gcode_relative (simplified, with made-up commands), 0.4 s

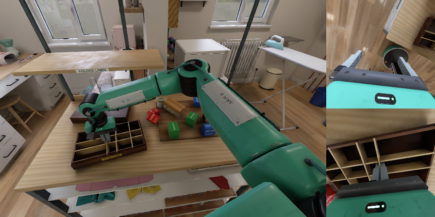R 589 56 38, 0 0 -100, 8 100 0, 3. L 513 439 267, 0 0 -100, 0 -100 0, 110. Base. Head -23 39. Camera 135 -30 546, 71 -30 -63, -38 -92 0

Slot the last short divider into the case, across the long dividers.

T1 G91 G1 X0.9 Y0.0 Z-1.1 A-0.1 B0.1 C0.0 S12.8
